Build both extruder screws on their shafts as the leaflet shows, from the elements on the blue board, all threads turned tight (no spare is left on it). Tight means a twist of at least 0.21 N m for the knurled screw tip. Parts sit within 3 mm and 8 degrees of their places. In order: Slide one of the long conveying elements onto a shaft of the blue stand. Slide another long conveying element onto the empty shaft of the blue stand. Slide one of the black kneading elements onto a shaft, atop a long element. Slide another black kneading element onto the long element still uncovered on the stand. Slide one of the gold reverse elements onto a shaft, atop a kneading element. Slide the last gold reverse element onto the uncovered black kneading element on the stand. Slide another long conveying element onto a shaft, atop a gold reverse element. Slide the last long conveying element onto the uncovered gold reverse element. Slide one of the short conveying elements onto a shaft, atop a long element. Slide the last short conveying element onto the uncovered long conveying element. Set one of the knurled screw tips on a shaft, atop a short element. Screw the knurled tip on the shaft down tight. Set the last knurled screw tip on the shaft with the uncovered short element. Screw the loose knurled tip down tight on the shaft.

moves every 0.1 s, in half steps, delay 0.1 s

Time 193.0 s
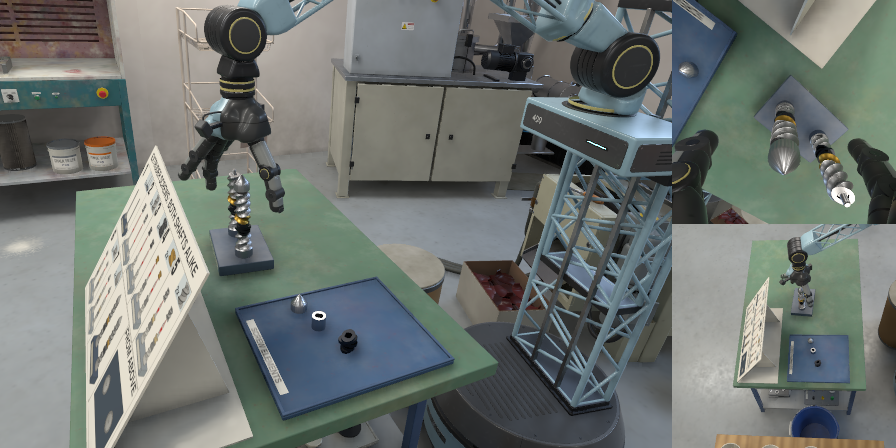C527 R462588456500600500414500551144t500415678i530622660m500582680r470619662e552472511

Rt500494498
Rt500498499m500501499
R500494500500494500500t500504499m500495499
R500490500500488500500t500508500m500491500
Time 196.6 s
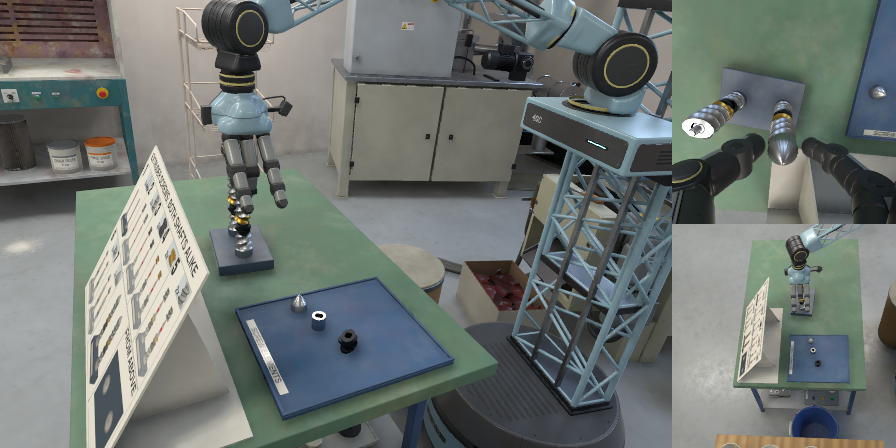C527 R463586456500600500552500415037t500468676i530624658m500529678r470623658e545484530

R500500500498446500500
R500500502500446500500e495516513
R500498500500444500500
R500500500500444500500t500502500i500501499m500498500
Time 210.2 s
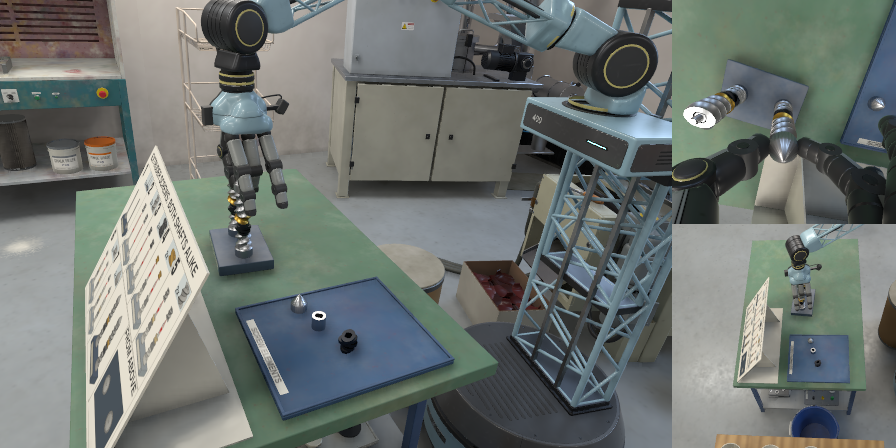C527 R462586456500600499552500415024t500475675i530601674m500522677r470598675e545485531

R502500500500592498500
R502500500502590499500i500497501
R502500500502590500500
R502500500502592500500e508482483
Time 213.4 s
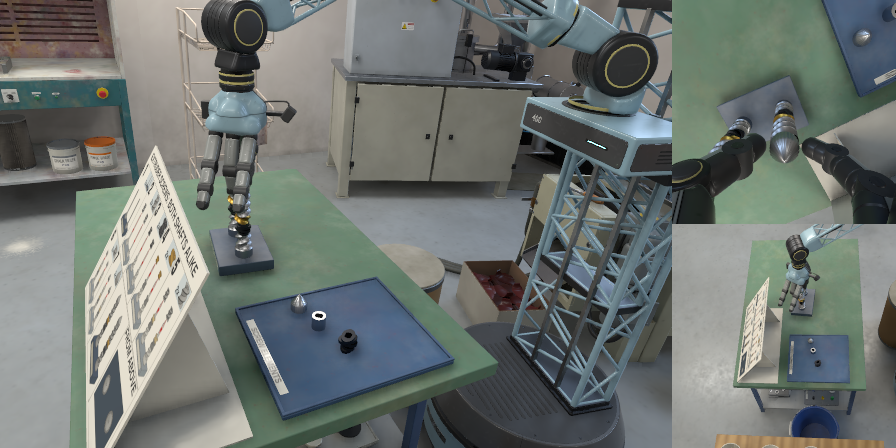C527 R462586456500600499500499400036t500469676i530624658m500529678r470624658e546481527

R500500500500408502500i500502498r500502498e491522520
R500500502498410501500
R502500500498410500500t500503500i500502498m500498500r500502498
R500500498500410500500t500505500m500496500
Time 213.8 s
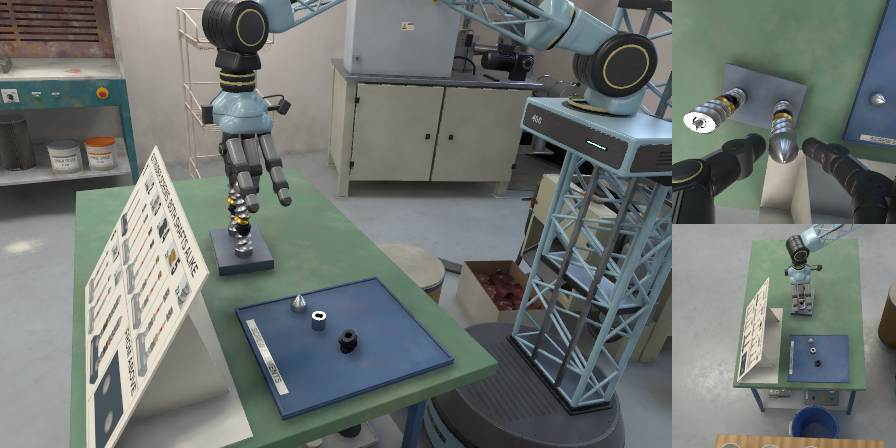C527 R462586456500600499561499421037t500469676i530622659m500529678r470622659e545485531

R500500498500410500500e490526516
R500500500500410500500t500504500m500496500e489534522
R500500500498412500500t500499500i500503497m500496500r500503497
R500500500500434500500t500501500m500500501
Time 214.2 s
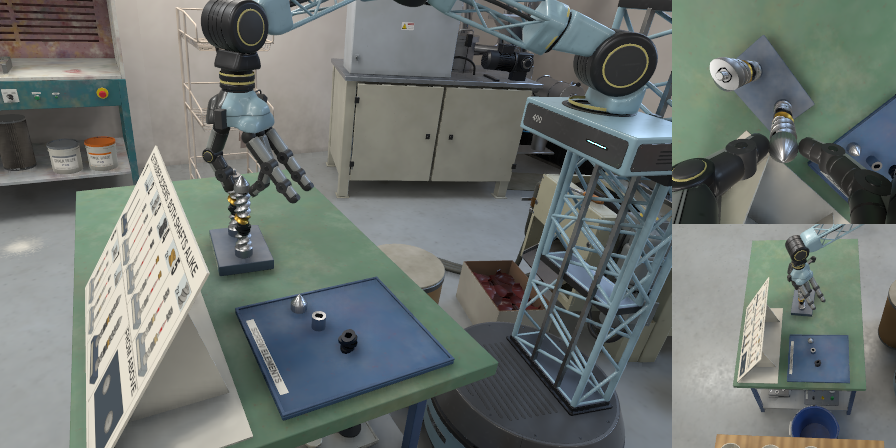C527 R462586456500600500596500473028t500473676i530621660m500525678r470621660e543490535

R500500498500468502500t500506498i500502498m500492498r500502498
R500500500500492500500t500513496i500499501m500483494r500499501
Rt500518494i500495504m500475490r500495504
R500498500500500500500t500516494i500492506m500477490r500492506
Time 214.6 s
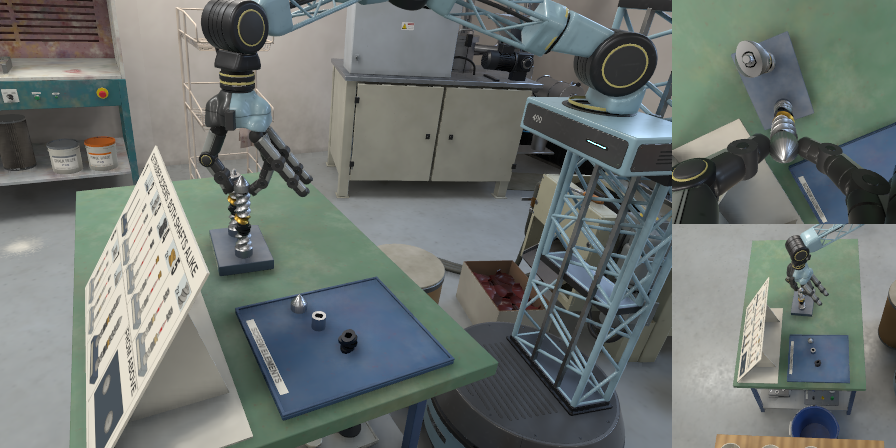C527 R462586456500600500600500495024t500475675i530620662m500522677r470620662e542492536

R500498500500508500500i500492506m500478491r500492506
R500498500500540500500t500514495i500492506m500479492r500492506e508474483
R500498500500572500500t500513496i500492505m500481493r500492505
R502498500502590500500i500495503r500495503
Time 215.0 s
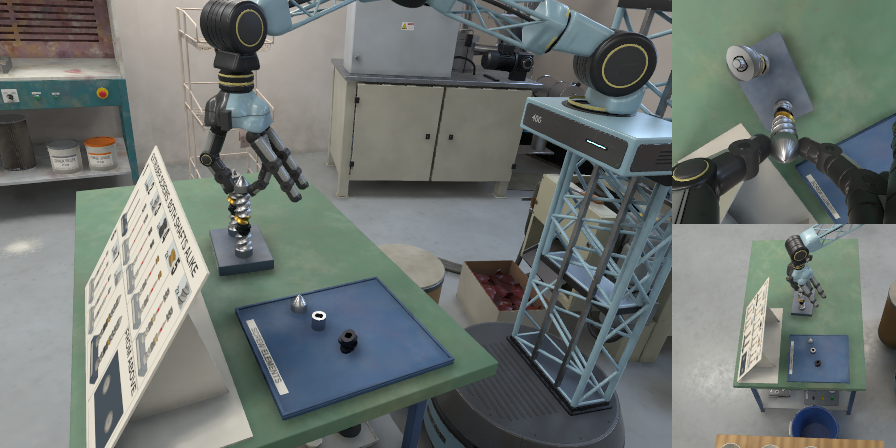C527 R462586456500600499597500477023t500476675i530611669m500522677r470611669e543491535

R502498500502592500500t500512496m500483494
R502498500500592500500i500496502r500496502
R502498500500592500500i500495503r500495503e507482487
R502498500500592500500t500511496i500495503m500484494r500495503
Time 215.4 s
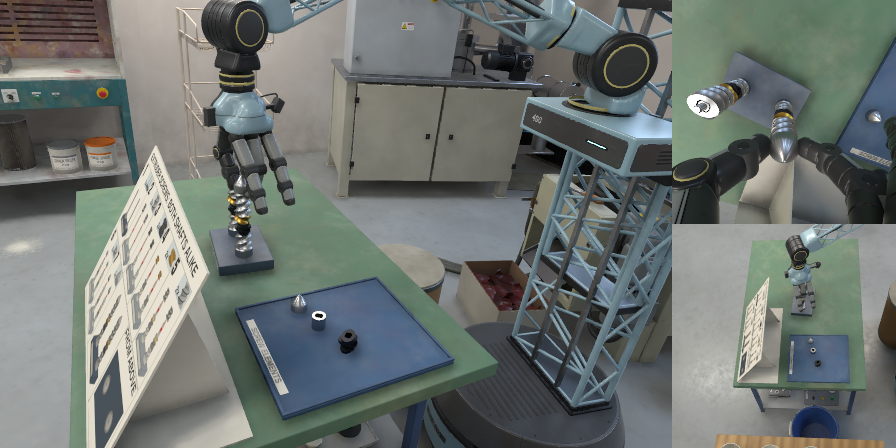C527 R462586456500600499564500423023t500475675i530605672m500522677r470605672e545484530

R502500500500592498500i500496502r500496502
R502498500500592498500
R502498500502590499500e507484481
R502498499502590500500t500512496i500498501r500498501
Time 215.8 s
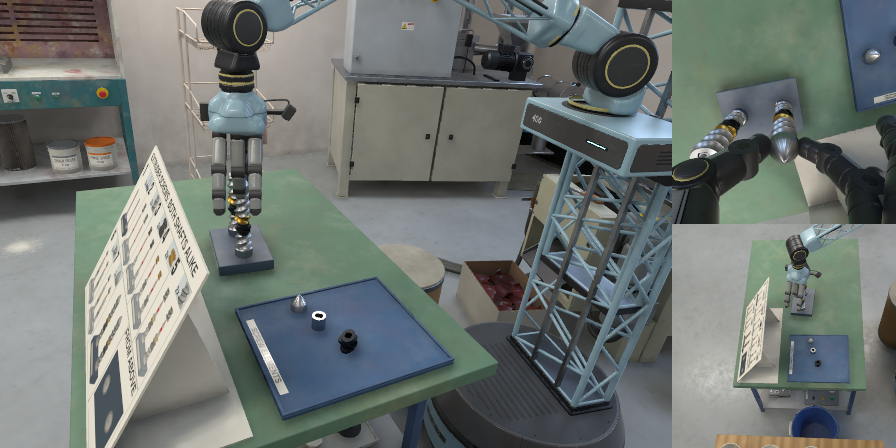C527 R462586456500600499504499400024t500475675i530600675m500522677r470600675e547481527

R502498499502592500500
R502498500500594500500
R502500499500596500500e509484480
R500498498500596500500
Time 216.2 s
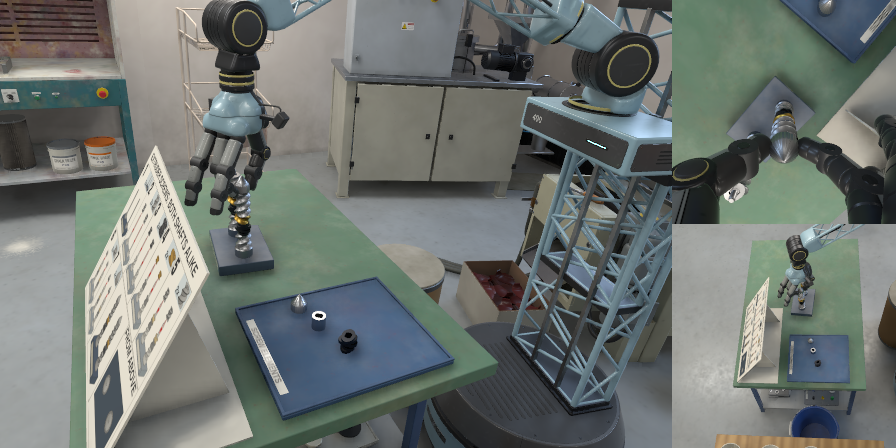C527 R462586456500600499442500419023t500476675i530598675m500522677r470598675e548477522

R500498498502596500500
R500500498502596499500
R500498500500596500500e508486475
R500498500500594500500
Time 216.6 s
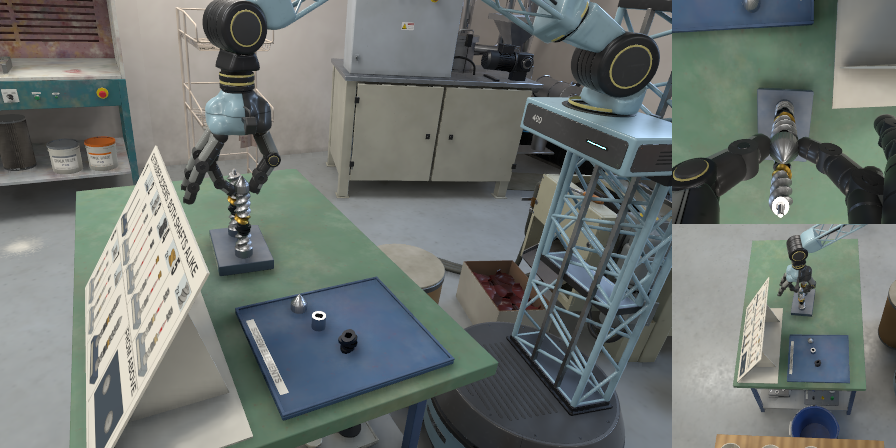C527 R462586456500600500404500474023t500475675i530598675m500522677r470598675e551474517

R500498500500594500500
R500500498502584500500
R500498498502570500500t500510497i500499500m500486495r500499500
R500498498500546500500t500504499m500494498e502496490
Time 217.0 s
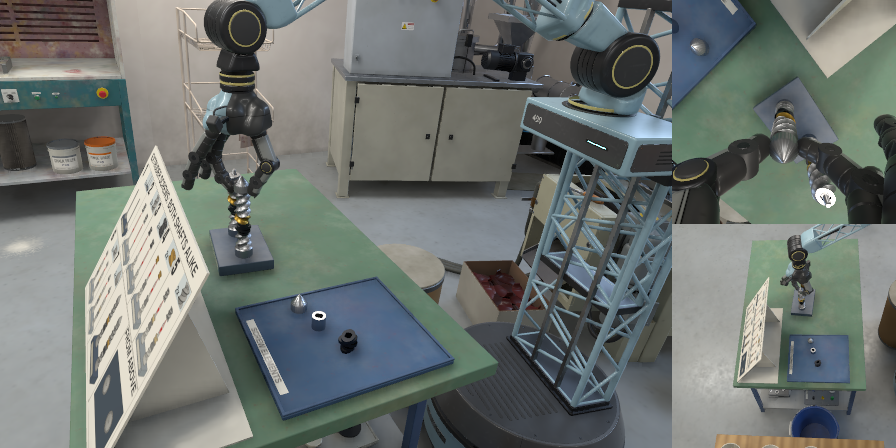C527 R462586456500600500406500535023t500475675i530598675m500522677r470598675e553471512

R500498500500526500500t500499500i500501500m500499500r500501500
R500500500500496500500i500501500m500501500r500501500
R500500500500468500500t500499500
R500500500500440500500t500499500m500501500
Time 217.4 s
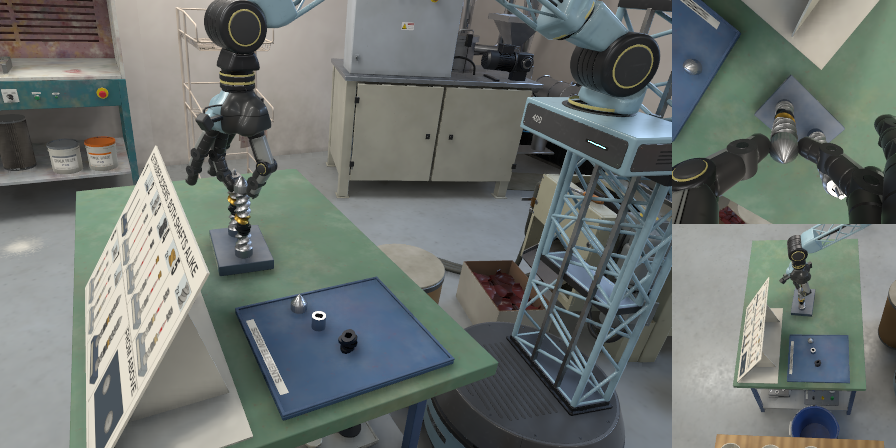C527 R462586456500600500411500545027t500474676i530598675m500524678r470598675e553470510

R500500502500420500500t500497500m500501500
R500500500498408500500t500496500m500503500
R500500500498404500500e488518532
R500500502498406500500i500511494r500511494
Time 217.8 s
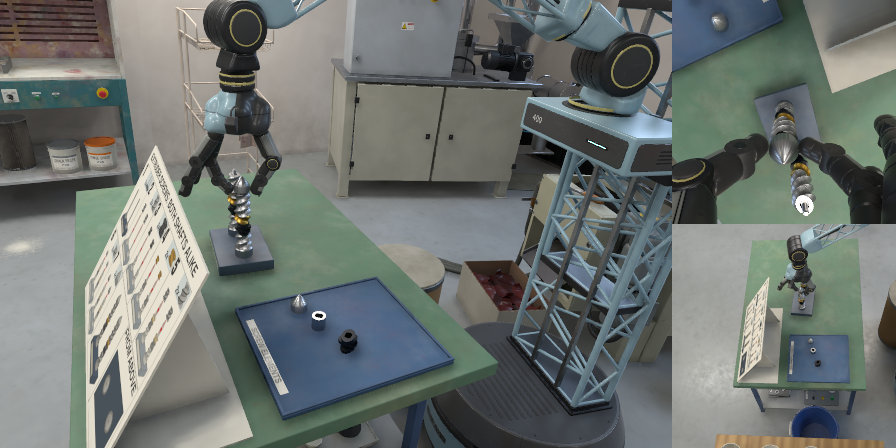C527 R462586456500600499400500490032t500471676i530598675m500526678r470598675e552472514

R502500500500406500500i500518488m500502500r500518488
R500498500500406500500t500499500i500518488r500518488
R500500498500406500500i500515489r500515488e490518526
R500500502498406500500i500510492r500510492
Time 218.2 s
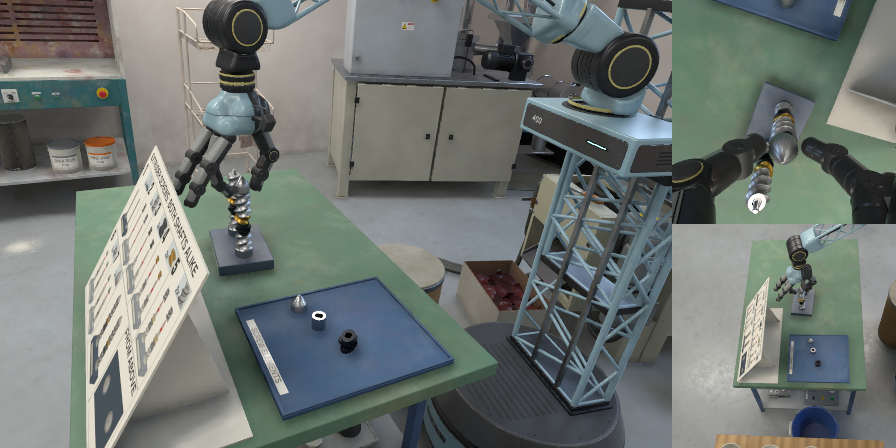C527 R462585456500600500428500430036t500469676i530615665m500528678r470615665e550475519

R500502500498406500500i500506494r500507494
R500500500500408500500i500503497
R502500499500408500500i500505496e490520522
R500500500498406500500i500505496r500501499
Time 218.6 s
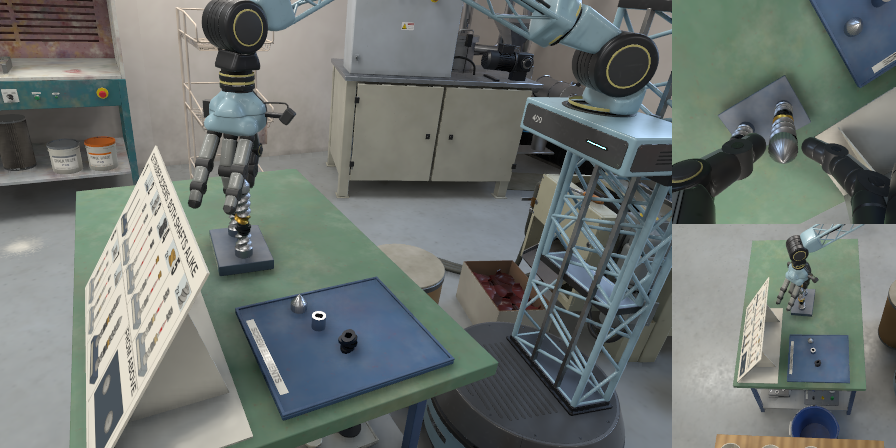C527 R462586456500600500486500401036t500469676i530620661m500529678r470624658e548479524

R500500502498406500500i500504496
R500500500500408500500i500501499
R500500498500410502500e491520519
R500498500498410501500t500504500m500496500
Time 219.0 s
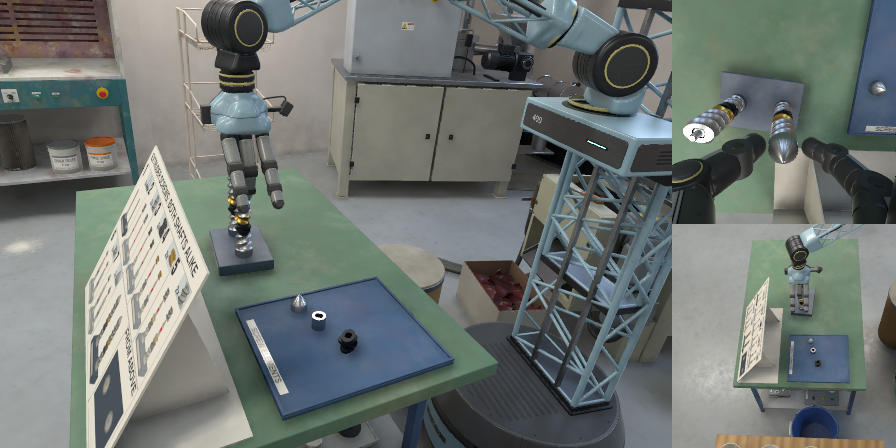C527 R462586456500600500550500414036t500469676i530622659m500529678r470624657e546483529

R500500502498410500500t500505500m500495500
R500500500500412500500t500505500m500495500
R500500498500412500500t500502500m500499500e492522515
R500500498500412500500t500505499i500501499m500492498r500498502e490534522
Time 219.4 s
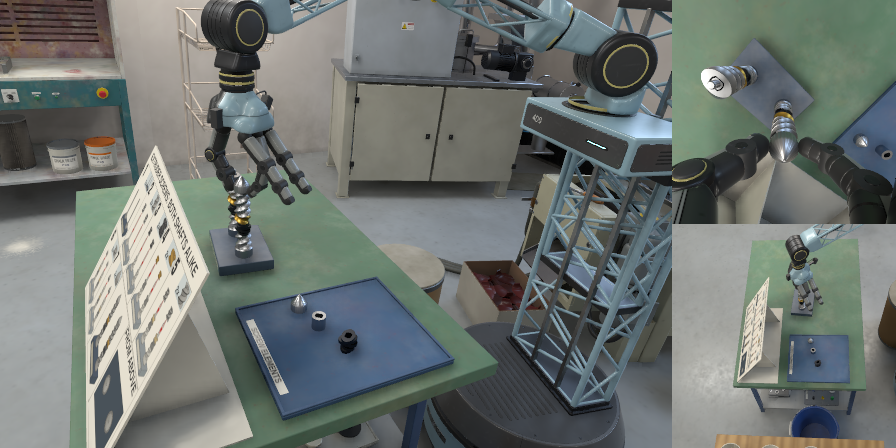C527 R462586456500600500592500460028t500473676i530623659m500524678r470624657e544487532

R500500500498438500500t500512496i500497502m500483494r500494505
Rt500518493i500493505m500474489r500493506
R500500500500496500500t500515495i500492507m500477491r500492506
Ri500494504r500492506
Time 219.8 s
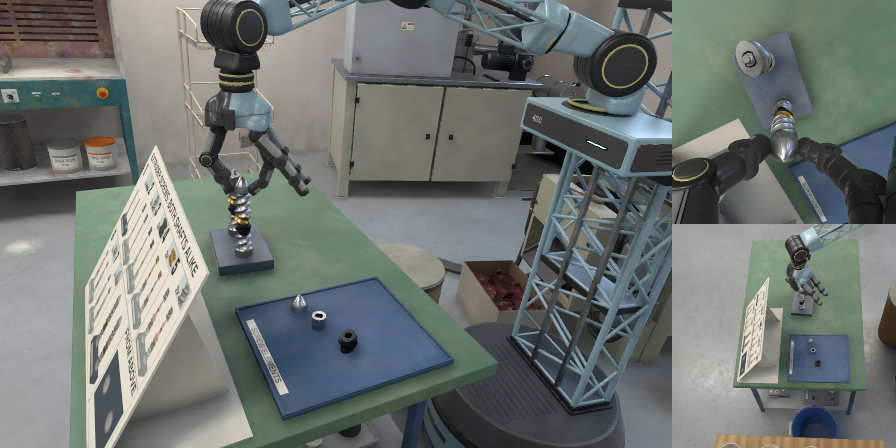C527 R462586456501600499600499495023t500476675i530614666m500522677r470619662e543491535

R500498500i500497502m500479492r500492506
R500498500500514500500t500513496i500496503m500480493r500492505e506484493
R500500500500548500500t500512496i500493504r500492505e511468480
R500498500502578500500i500495503m500481493r500492505
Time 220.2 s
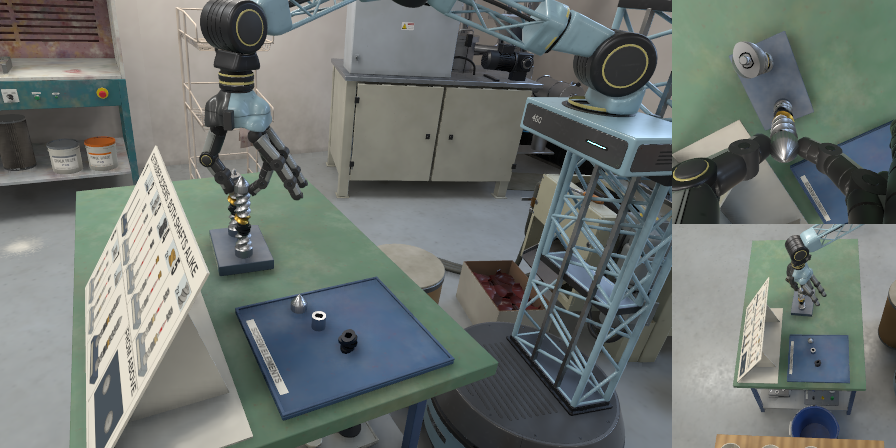C527 R462586456501600499599499488023t500476675i530610669m500522677r470609669e543490535

R500498500502590500500i500498501r500492505
R502500500502592500500t500510497i500497502m500484495r500492504
R502500500500592500500i500496502r500493503e507480487
R502500500500592500500i500497502r500495502
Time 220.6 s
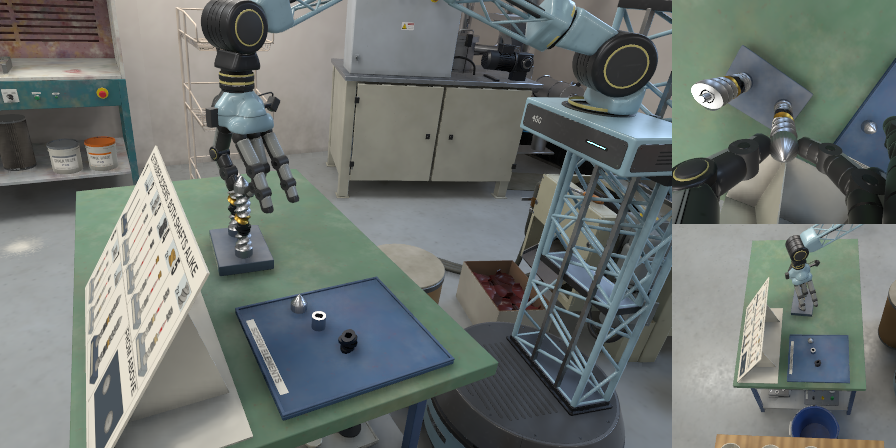C527 R462586456500600500573500432023t500475675i530604672m500522677r470599674e545484530

R502500500500590500500r500496502
R502500500502590499500t500510497i500498501m500485495
R502500500502592499500t500509497i500500499m500486495e507486481
R502500500502592500500i500501499
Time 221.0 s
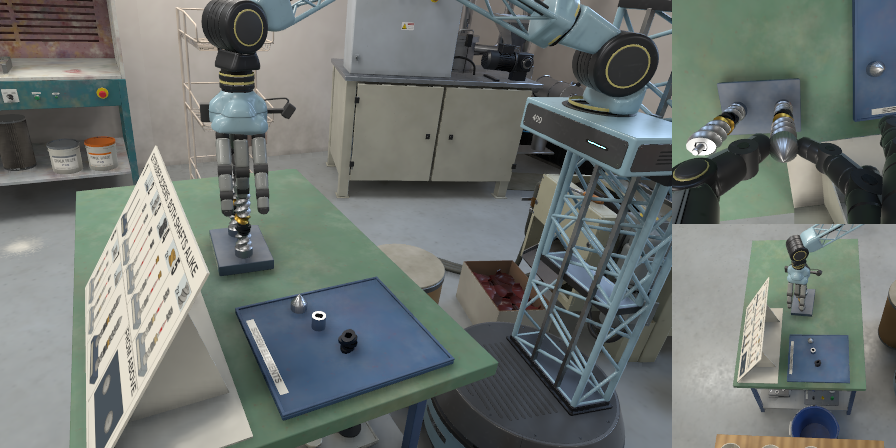C527 R462586456500600500517500401024t500475676i530601674m500522678r470595676e547480526

R502500500500592500500t500509497i500499500m500487496
R502500500500592500500i500496502
R502500500500594498500
R502500499502596499500i500496502m500487496e510488478
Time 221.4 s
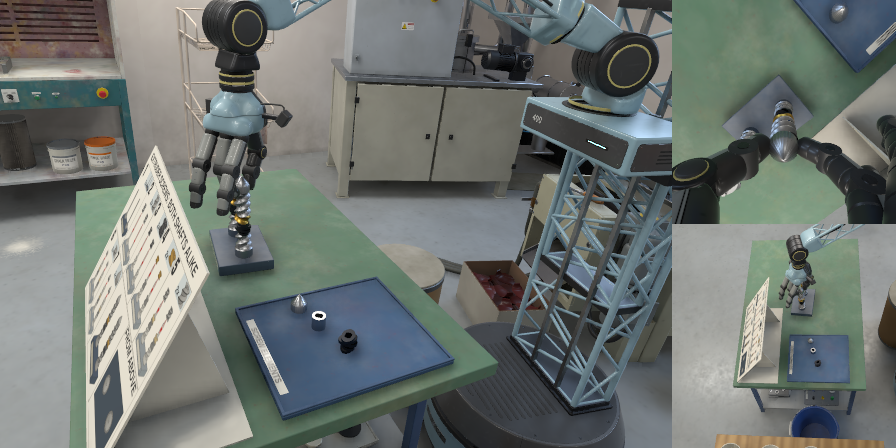C527 R462586456500600499453499412024t500475676i530599674m500522678r470594676e549476522

R502500499502596500500t500508497i500497501
R502500499500596500500m500488496
R502500499500596500500i500498501
R500500498500594498500
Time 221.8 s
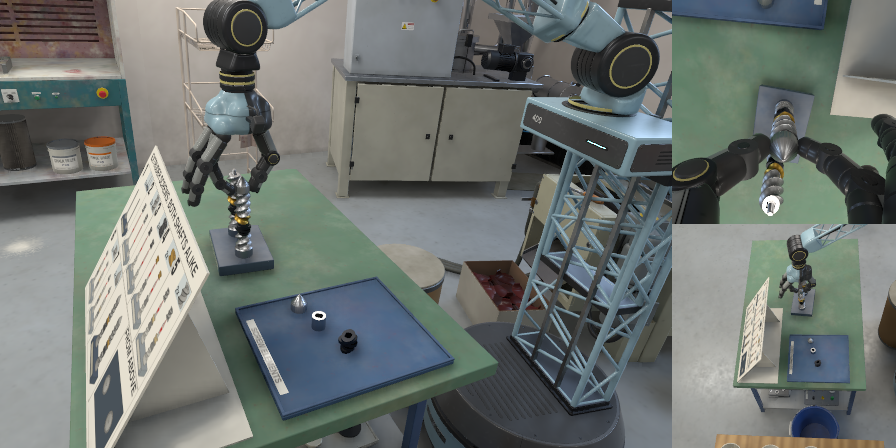C527 R462586456500600499408500461024t500475676i530596676m500522678r470594676e551473517

R500500498502594499500t500509497m500487495
R500500498502592500500e510490474
R500500498502582500500m500486495
R500500500500566500500t500507498m500489497
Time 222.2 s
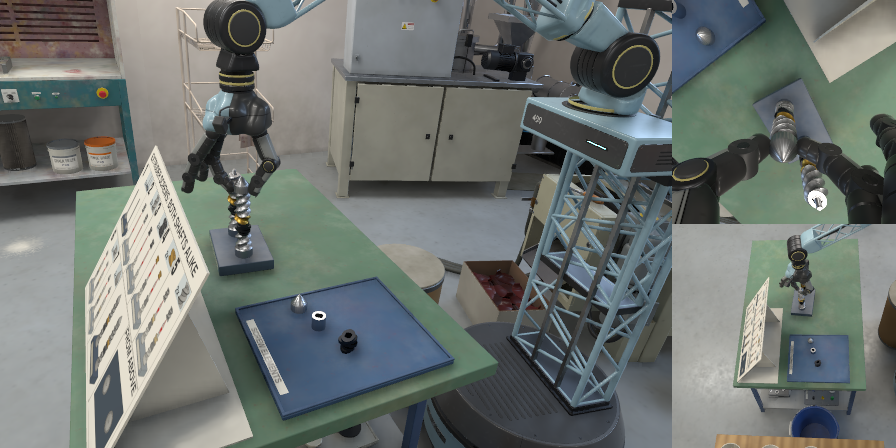C527 R462586456500600500403500525024t500475676i530595677m500522677r470594676e553471511

R500500498500542500500t500502499m500496499
R500498498500520500500t500499500m500501500
R500500498500490500500
R500500500500462500500t500499500
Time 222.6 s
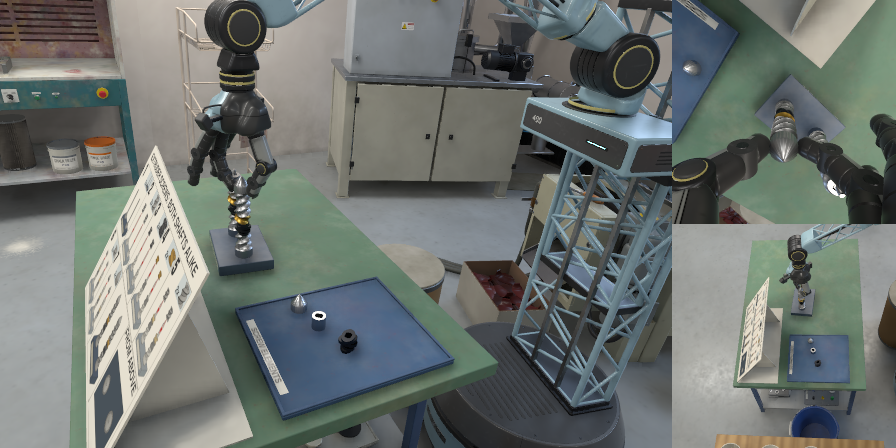C527 R462585456500600500413500550027t500474676i530595677m500524678r470594676e554470508

R500500500500434500500t500499500m500501500
R500500500498414500500t500497500m500502500
R500500500498404500500t500495500m500504500e486514534
R500500502498404500500t500497500m500504500
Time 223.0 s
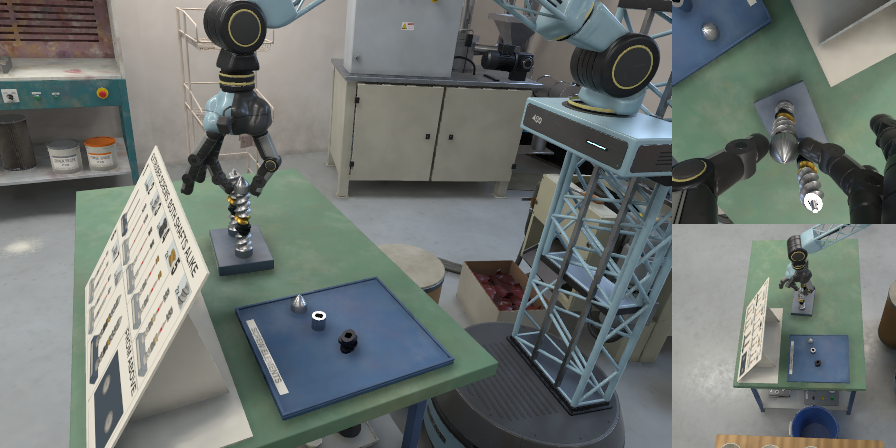C527 R462586456500600500400500503030t500472676i530595677m500525678r470594676e553471511

R500500500500406500500t500498500i500511494r500511494
R502502500500406500500i500517491r500519489
R500500498498406500500i500523486r500523486e491516529
R500498502498406500500i500516489r500519488
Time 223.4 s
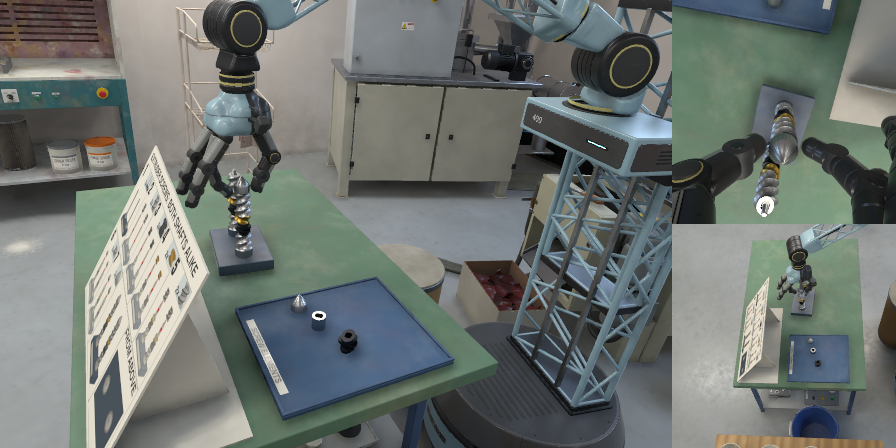C527 R463586456500600500420500440036t500469676i530608670m500529678r470607670e551474517

R500498502498406500500i500510492r500511492
R500500500500406500500i500505496r500507494e490520526
R500500498500406500500
R500500500500408500500i500505496
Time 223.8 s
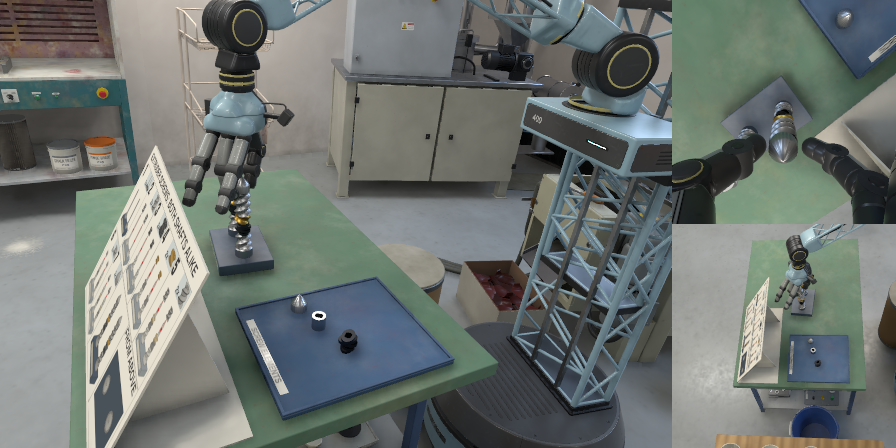C527 R462586456500600500475500403036t500469676i530618662m500529678r470622659e548477522

R500500498498408500500i500505496
R500500498498406500500i500504496
R500500502498406501500e490522526
R500500502500406502500t500502500m500499500r500501500
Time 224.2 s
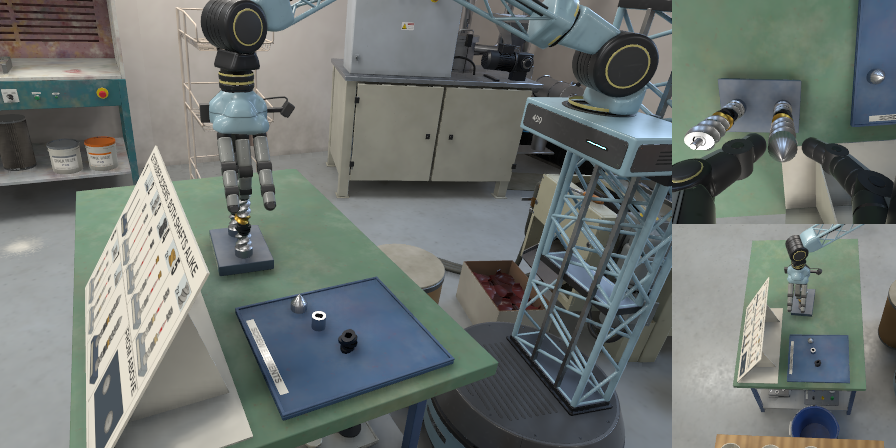C527 R462585456500600500540500408036t500469676i530622659m500529678r470624657e547481527

R500500500500408500500t500505500m500495500
R500500498500410500500
R502500499498410500500t500505500m500495500e491522519
R500500500498410500500t500501500m500499500
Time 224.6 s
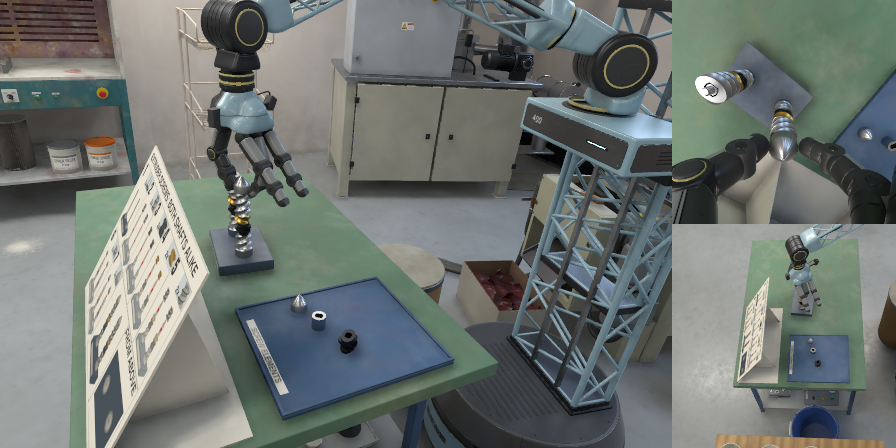C527 R462586456500600500588500452029t500473676i530621661m500525678r470625657e545485530

R500500502500422500500t500505498i500502498m500493498r500497502
R500500498500454502500t500510496i500499501m500485494r500493506
Rt500515495i500495504m500477491r500493506
R500500500500498500500t500515495i500493505m500478491r500492506
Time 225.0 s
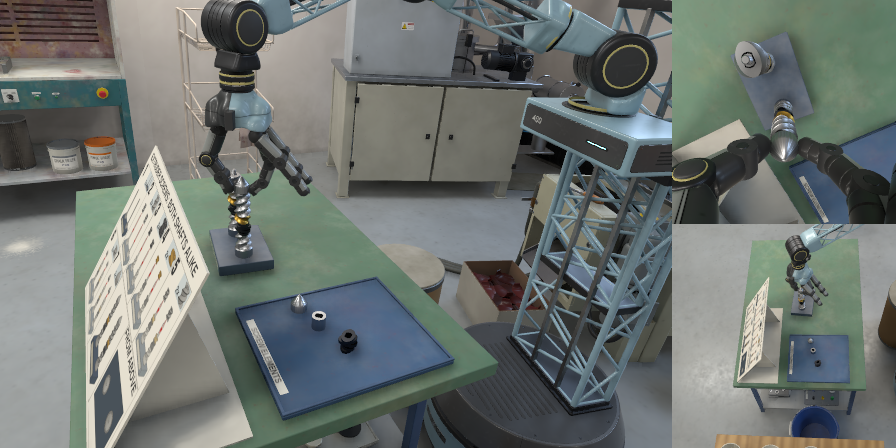C527 R462586456500600500600500495025t500475675i530619662m500523677r470621660e544488533

Rt500516494i500492506m500476490r500492506
Ri500492505m500476491r500492506
R500498500500502500500i500492505m500477491r500492505
R500498500500526500500t500515495r500492505
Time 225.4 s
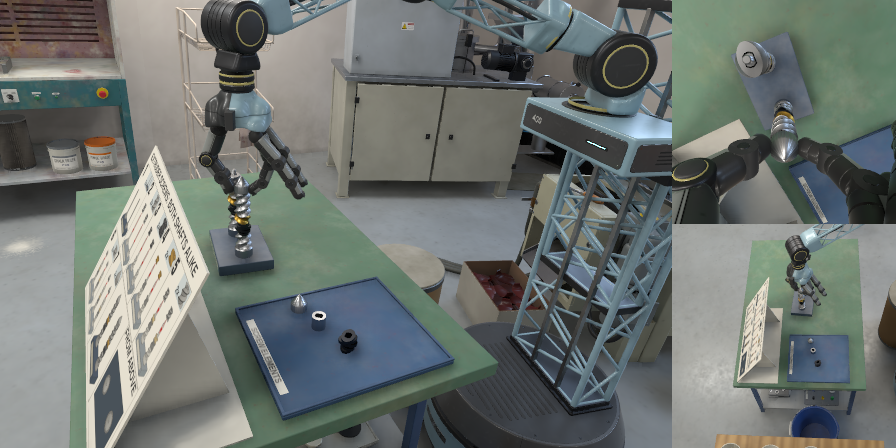C527 R462586456500600500600500495024t500476675i530609669m500522677r470611667e544488533

R500498500500562500500i500493504r500492505e503490495
R502498500500586500500i500493504r500492505
R502500500500592500500r500492504
R502498500502592500500t500514495i500496502m500479492r500495502
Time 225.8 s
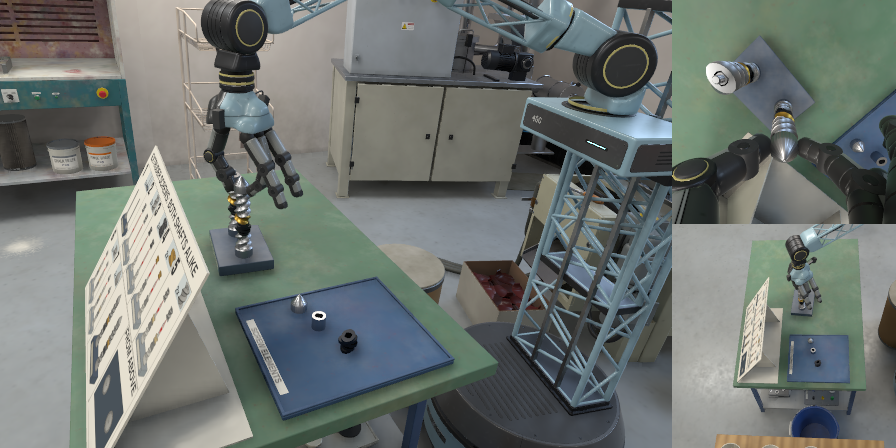C527 R462586456500600499588500453023t500476675i530601674m500522677r470602673e544486532

R500498500502592500500e506484483
R500500500500590498500i500498501r500496501
R502500500500590500500i500498501
R502498500500592500500i500498501
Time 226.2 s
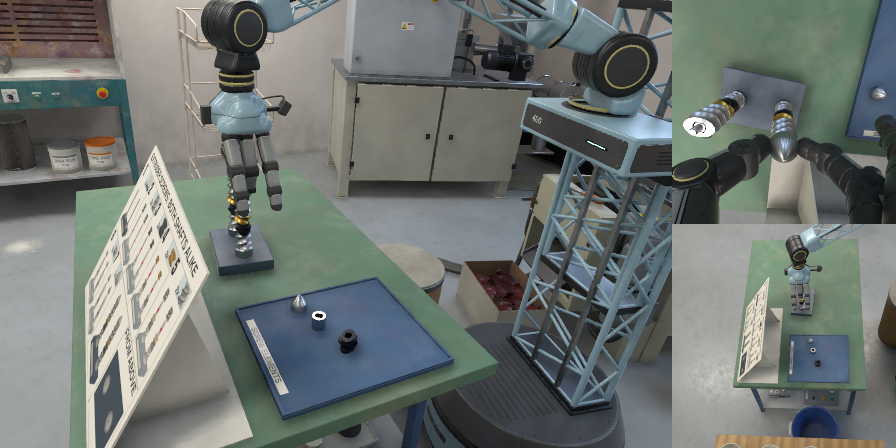C527 R462586456500600499542499409023t500476675i530598675m500522677r470596675e546483528

R502498500502592500500
R500500500500592498500e507484479
R500500500500592500500
R500500500500594500500
